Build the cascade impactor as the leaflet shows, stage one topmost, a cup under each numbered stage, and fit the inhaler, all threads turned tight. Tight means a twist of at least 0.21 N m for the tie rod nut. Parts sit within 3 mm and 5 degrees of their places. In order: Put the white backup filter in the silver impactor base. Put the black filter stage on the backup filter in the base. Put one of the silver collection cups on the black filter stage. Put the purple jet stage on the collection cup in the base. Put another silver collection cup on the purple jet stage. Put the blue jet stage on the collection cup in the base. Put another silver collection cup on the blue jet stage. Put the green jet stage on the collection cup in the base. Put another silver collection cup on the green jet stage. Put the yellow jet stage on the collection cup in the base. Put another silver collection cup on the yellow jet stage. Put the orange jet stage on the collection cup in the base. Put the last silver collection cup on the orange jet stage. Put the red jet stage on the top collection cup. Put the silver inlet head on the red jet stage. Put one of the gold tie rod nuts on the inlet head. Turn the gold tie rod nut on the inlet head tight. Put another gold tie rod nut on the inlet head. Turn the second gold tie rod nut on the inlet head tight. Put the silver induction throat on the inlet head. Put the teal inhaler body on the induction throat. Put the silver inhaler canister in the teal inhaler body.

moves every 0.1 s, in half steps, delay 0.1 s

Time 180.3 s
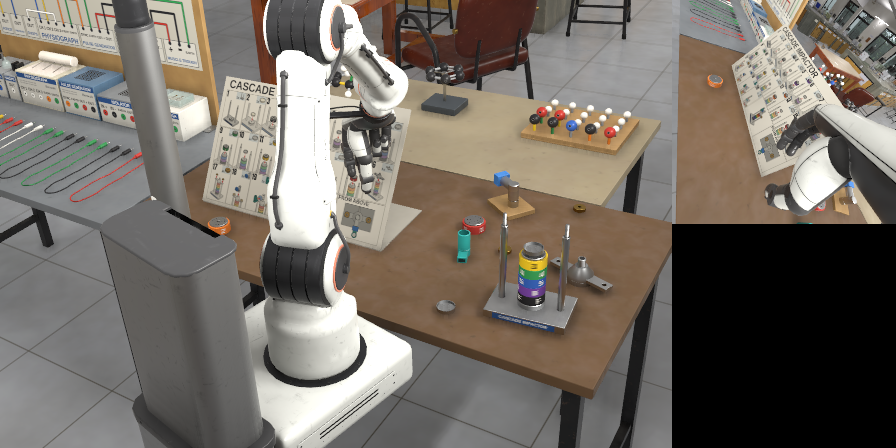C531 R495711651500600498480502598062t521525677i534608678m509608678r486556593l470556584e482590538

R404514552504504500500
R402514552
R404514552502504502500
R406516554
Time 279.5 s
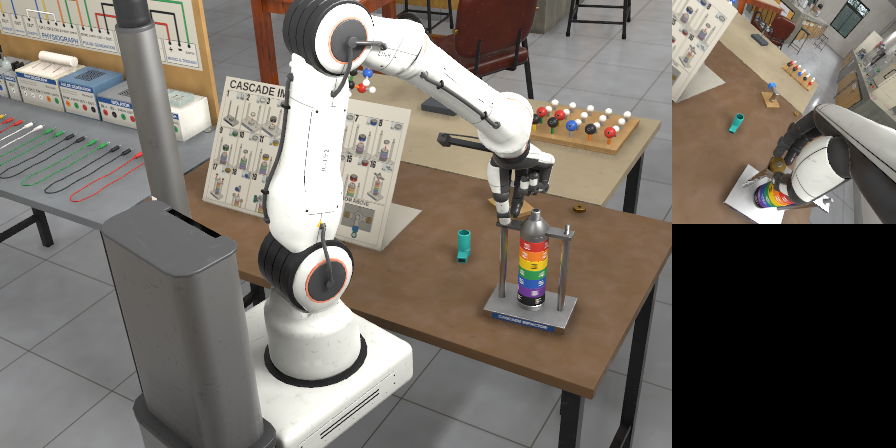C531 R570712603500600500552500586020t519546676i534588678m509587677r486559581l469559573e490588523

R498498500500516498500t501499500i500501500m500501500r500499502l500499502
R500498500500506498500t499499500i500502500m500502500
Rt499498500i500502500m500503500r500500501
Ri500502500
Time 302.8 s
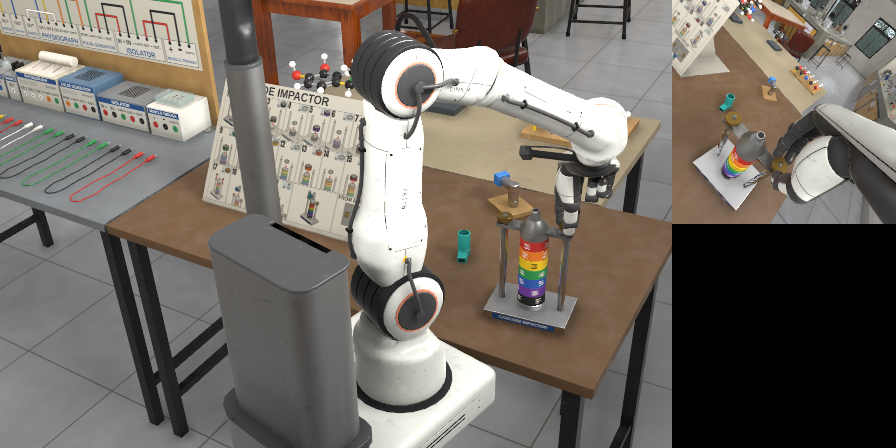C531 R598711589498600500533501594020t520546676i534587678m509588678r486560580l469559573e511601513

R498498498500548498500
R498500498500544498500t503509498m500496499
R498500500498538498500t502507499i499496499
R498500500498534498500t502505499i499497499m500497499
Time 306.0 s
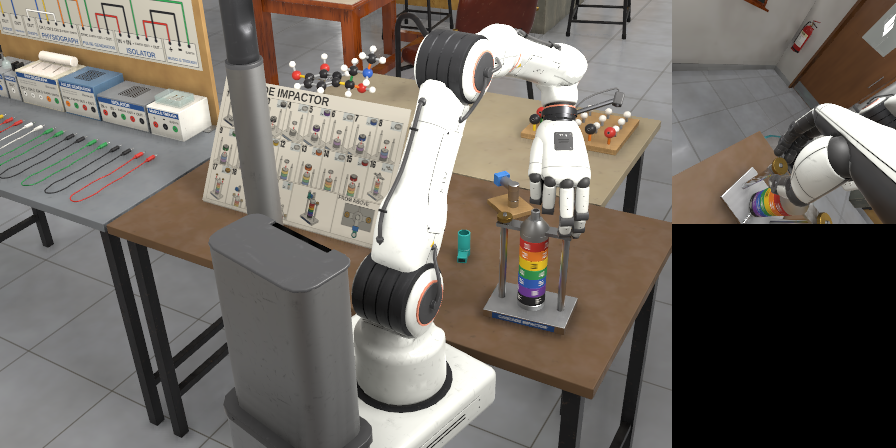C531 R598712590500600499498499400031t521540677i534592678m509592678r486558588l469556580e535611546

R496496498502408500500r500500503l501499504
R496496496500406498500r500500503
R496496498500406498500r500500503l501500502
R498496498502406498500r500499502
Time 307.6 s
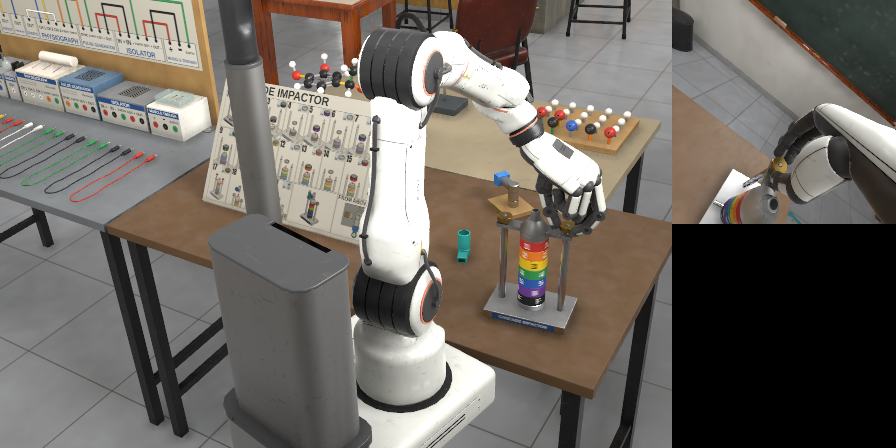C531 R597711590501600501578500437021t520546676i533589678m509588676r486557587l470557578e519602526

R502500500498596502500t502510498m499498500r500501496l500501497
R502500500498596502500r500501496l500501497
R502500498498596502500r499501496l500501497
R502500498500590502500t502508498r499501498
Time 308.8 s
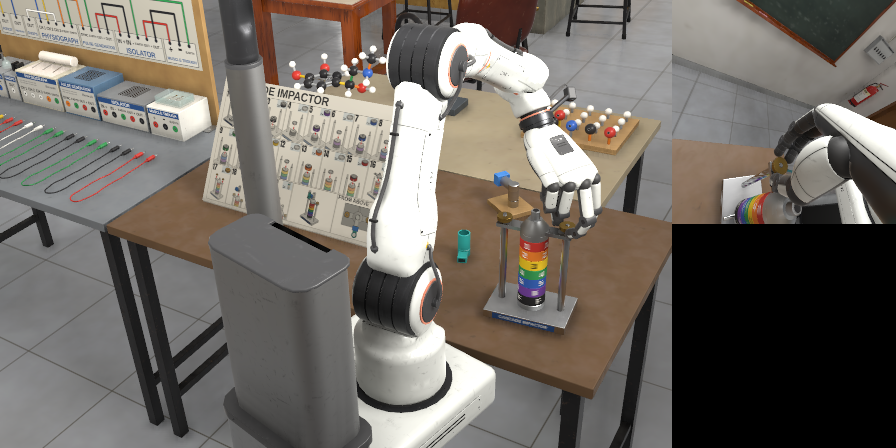C531 R598712590500600500562500422027t520543676i534591678m508591677r486558583l469558575e523604533

R498496496502404500500t501498500m500500501r500499503l500499502
R498496496502404498500t501502500i500499500m500500501r500499510l501497509
R498498496502404498500t501504500i500496500m500497501
R498498496502410498500
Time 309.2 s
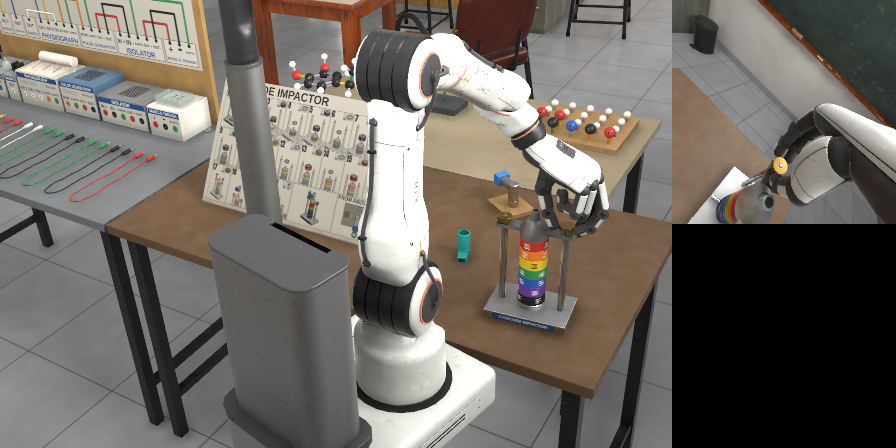C531 R597712590499600499598501483025t521543677i534590678m509590678r486557592l470555583e512601514

R498496496502436498500t501503499i500499500m500498499
R498494498504474498500t501506498i499498499m500498498r499501497l500501497
R500496500504524498500t501510497i499495498m500497498r500500496l501500496
R500498500502568498500t500506498i499496499m500497499r500500496l501501496
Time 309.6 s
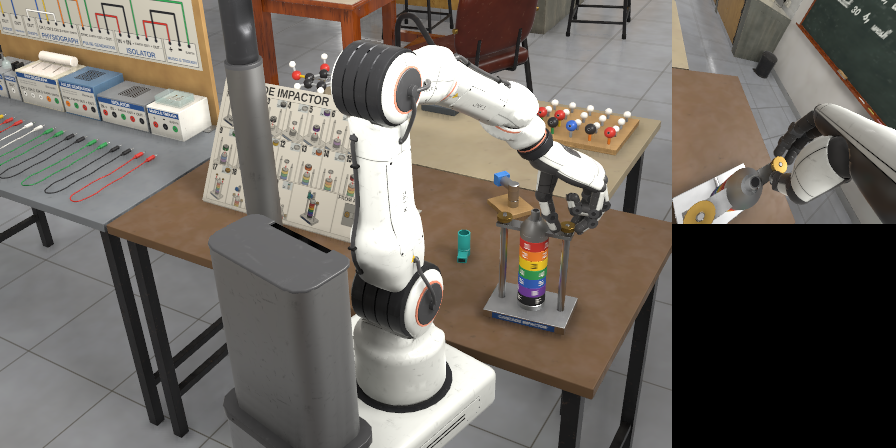C531 R597711589500600500600500503021t521546676i533590678m509588677r486557591l470556582e508601509

R502500502500588500500r500500496l501501496
R502500502498596500500t501506499i499496499r500500496
R502500500498598502500t502508498r500501496l500501497
R502500500498596502500r500501496l500501497
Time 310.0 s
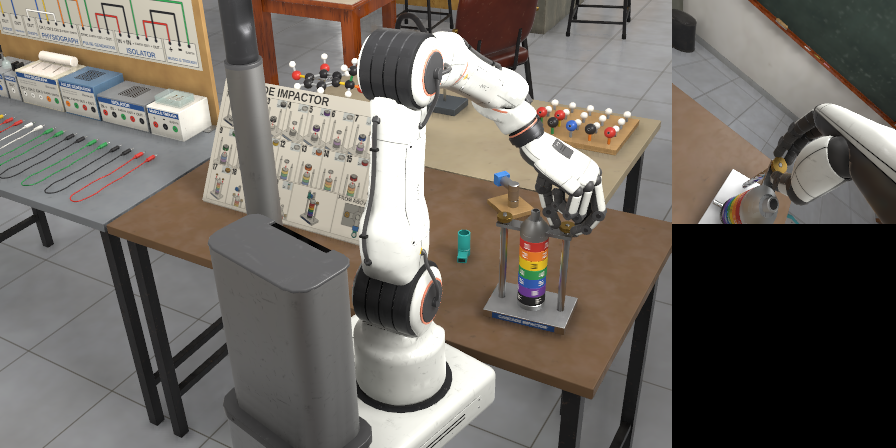C531 R597711590501600501579500439021t520546676i533589678m509587677r486557586l470557578e519602525

R502500500498596502500t502510498i499495499m500497499r499501496l500501497
R502500500498596502500r499501496l500501497
R502500498498596502500
R502500498498594502500t502508498r500501498l500501498
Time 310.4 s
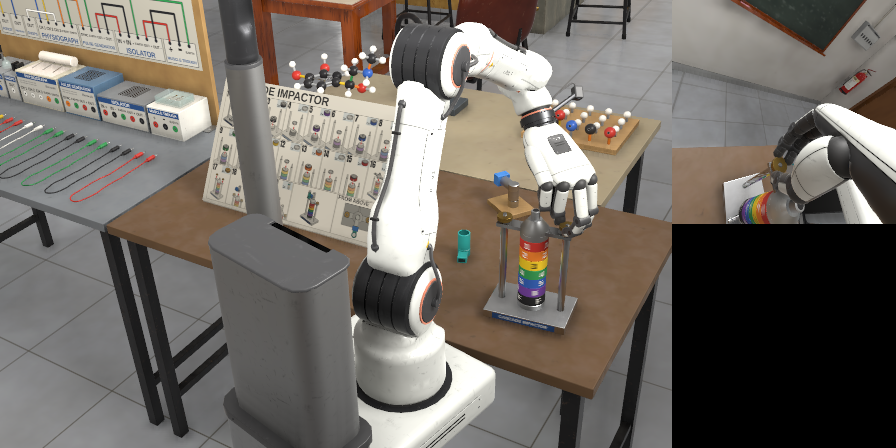C531 R597711590502600500510500401020t520546676i533588678m509587677r486559581l469558574e531609542

R502500498500568504500t501503499i500498499m500499500r500500501l501500500
R502500496500536502500t500499500i500501500m500501500l500499501
R500500496500514502500i500502500m500501500
Rt500499500i500503500m500502500l500500501
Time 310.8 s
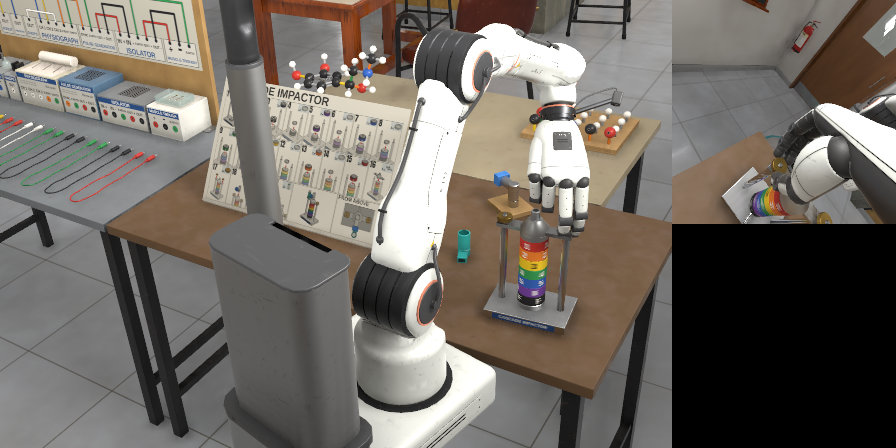C531 R598711590501600499485499401023t520544676i534590678m509588677r486558582l469558574e537612547

Rt501498500i500503500m500503500
hold
R498498498502496500500i500501500
R498498498502466500500t500498500m500501500r500499503l501499503
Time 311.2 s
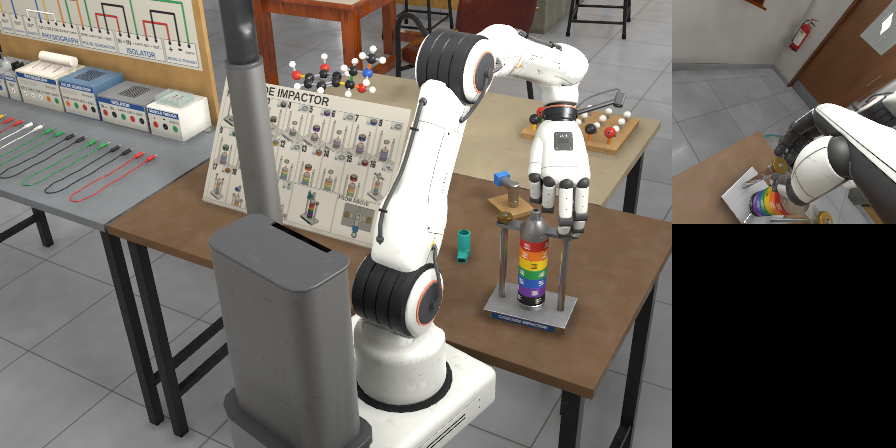C531 R598712590500600500486500401027t521543676i534592678m509591677r486558583l469558575e537612547

R498498496500430500500t500498500m500501500r500500505l501498505
R496496496500410498500r500500506l500499505
R496496498500404498500m500501500r500500505l500500504
R496496498500404498500t501499500l500500502
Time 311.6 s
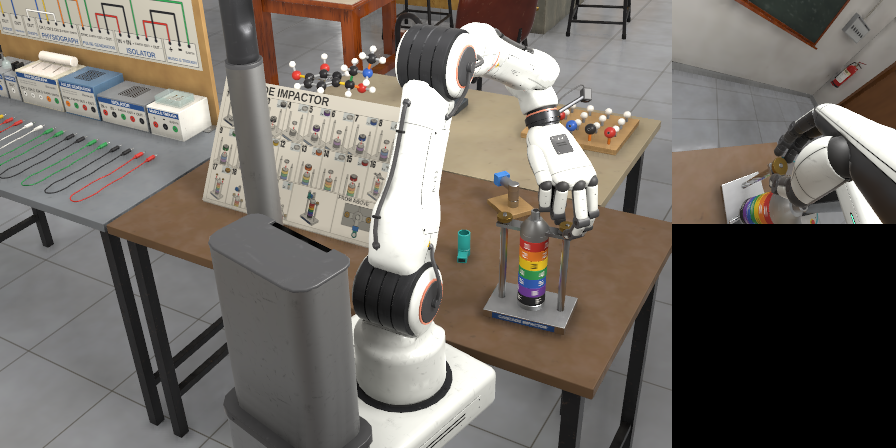C531 R597712590500600500545500411030t521541676i534592678m509592677r486558589l469557580e527606537

R498496498502404498500r500500503l501500502
R498496496502406500500m500501500r500500503l501500502
R498496496502404500500t500501500i500499500m500500501r500499503l501499503
R498498496502406498500t500504500i500496500m500497501
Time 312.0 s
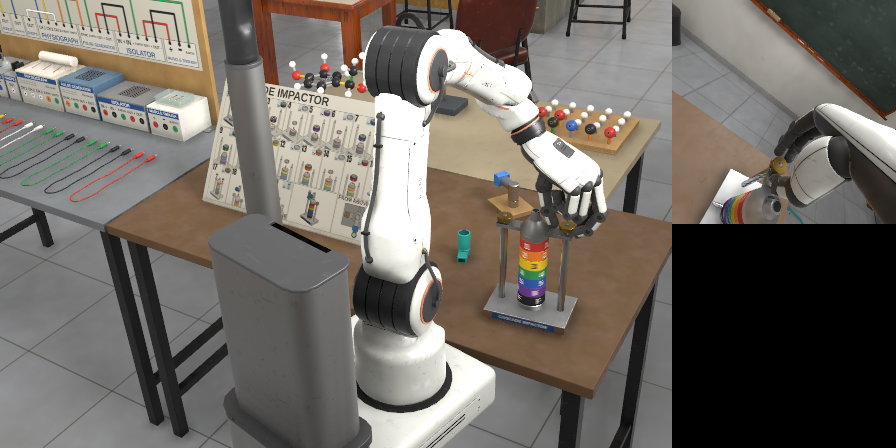C531 R597712590499600500593501463031t521540676i534592678m509593677r486558593l470556583e515602519

R498496496502406498500
R498496498504434498500t500504500i500496500m500495500
R500496498504470496500t500500499i500499500m500499500
R500498498502520498500t500503499i500498499m500498499r500501498l500500498
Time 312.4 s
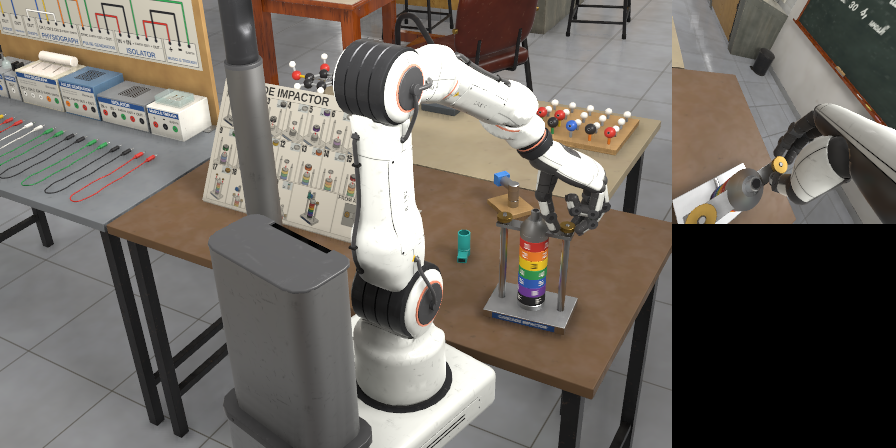C531 R597711589500600500599500512024t522544676i534589678m509589678r486557594l470555584e507601508

R498498500502564500500t501507498i499497499m500497498r500500496l501500496
R500500502500586500500t501509498i499496498m500496498r500500496
R502500500498594500500i499495498m500496498r500500496l501501496
R502500500498596500500r500500496l501501496
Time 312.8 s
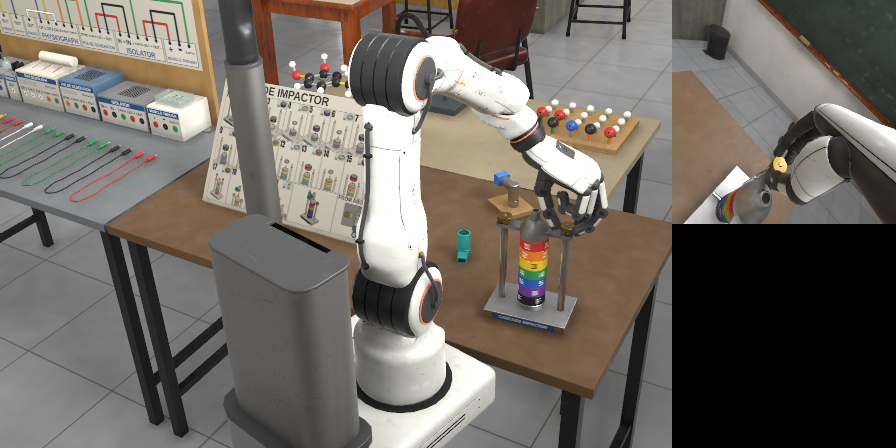C531 R597711590500600501590500456020t522546675i534589677m509587677r486557589l470556580e515602520

R502500500498598500500i499495499m500497499r500500496
R500500500498598502500t501508498r500501496l500501497
R502500500498596504500r500501496l500501497
R502502498498596504500
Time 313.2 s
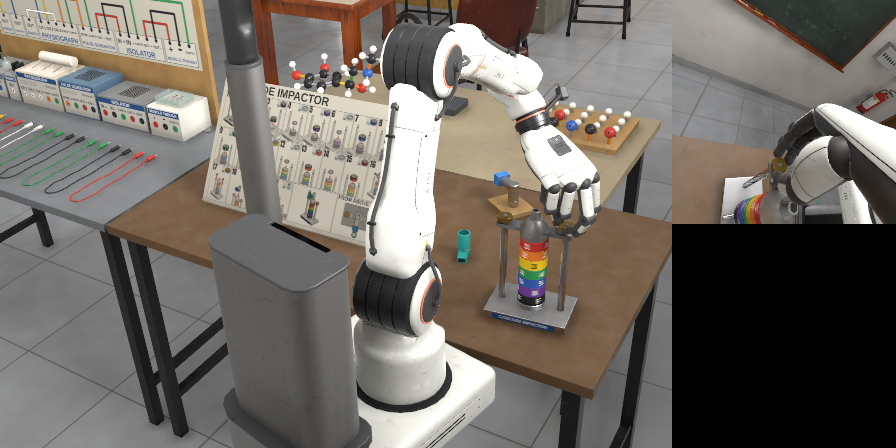C531 R597711590501600501538500407020t521546676i534588678m509587677r486558584l470557576e527606538

R502502498498596502500r500501497l500501498
R500500498500570502500t501503500i500498500m500499500r500500499l500500499
R500500498500536502500t501500500i500501500m500501500r500500502l500500501
R498500496500486502500t501499500
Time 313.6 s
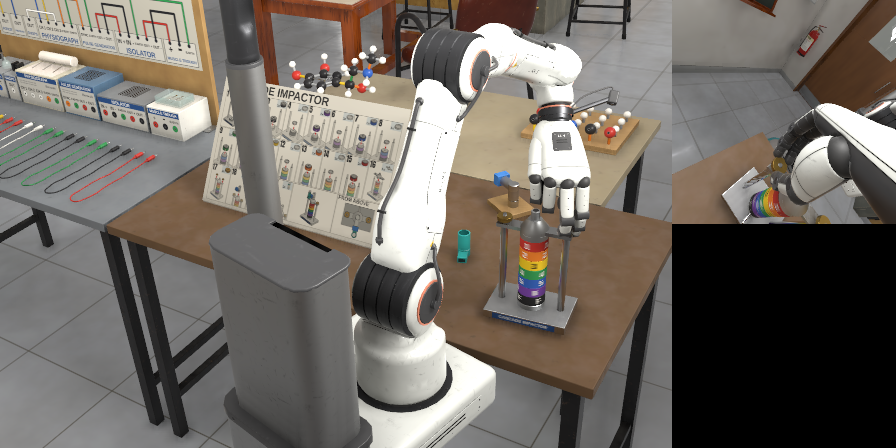C531 R598711590501600500487500401021t521545676i534589678m509587677r487558583l469558574e537612547

R500502496500438502500t500498500i500502500m500502500
R498498498502412500500i500502500m500502500
R498496498502406498500
R496496496500404498500
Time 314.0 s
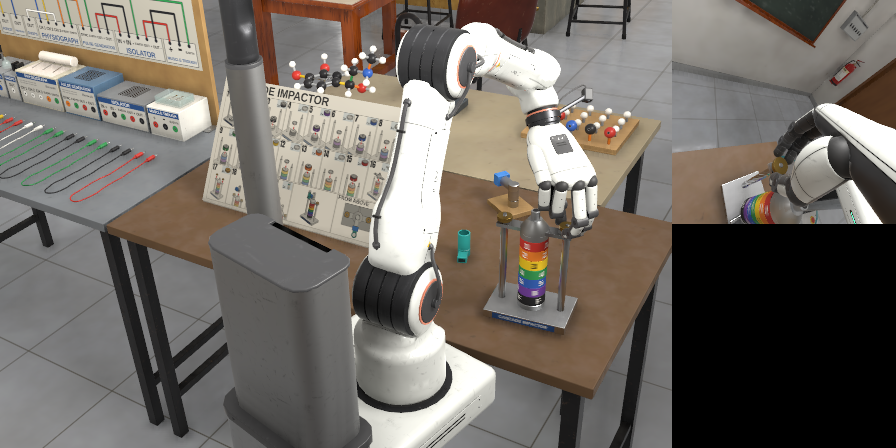C531 R598712590500600500543500410026t521543676i534591678m509589677r487558584l469558576e527606538

R498496496500404498500t500500499
R498496498502406498500t500499500m500502500r500499503l500499502
R498496498502406500500m500501501r499499509l501498509
R498496496502404500500t500498501i500496500m500497501
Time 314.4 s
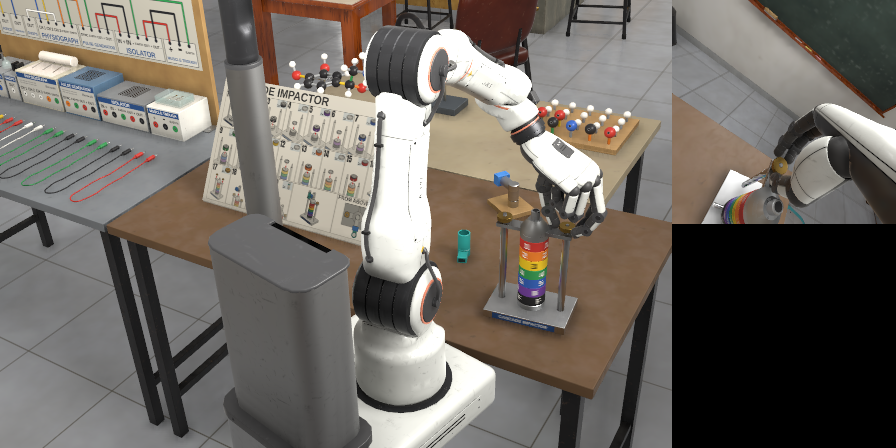C531 R597712590499600499596501471028t521542676i534591678m509591678r486557590l470556581e515602520

R498496496502406498500
R498496496504432496500t501500500i500501500m501500500l500500502
R500496496504464496500t501505499i499500499m500500499r500501499l500500499
R500496500502514498500t501509498i499498499m500498498r500500496l500500496
